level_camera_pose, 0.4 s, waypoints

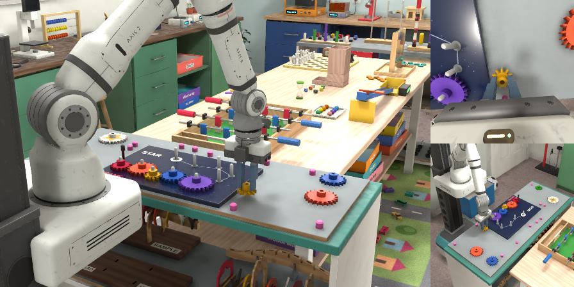R 83 585 1322, 0 100 1, 87 0 -50, 23. Base. Camera 637, 0 34 94, 100 0 0
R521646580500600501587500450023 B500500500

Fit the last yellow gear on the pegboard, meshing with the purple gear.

R516632586500600500580500441000
